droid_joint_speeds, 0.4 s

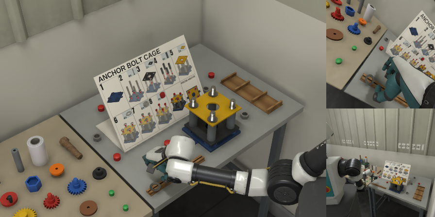R joints 25 -3 65 -26 -61 41, 576 -265 62, -1 0 -100, 83 -56 0, 31, tips 16 15 107, 16 78 107, 6 44 74, -10 40 66, -22 39 60. Torso joints 456. Base. Camera 261 690 1237, 22 -72 -66, -96 -27 -2

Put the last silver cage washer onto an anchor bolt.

[0.04, -0.03, -0.22, -0.09, 0.16, 0.12, 0.68, 0.000, 0.000, 0.000, 0.000, 0.000, 0.000, 0.000, 0.000, 0.000, 0.000, 0.000, 0.000, 0.000, 0.000, 0.000, 0.000, 0.000, 0.000, 0.000]
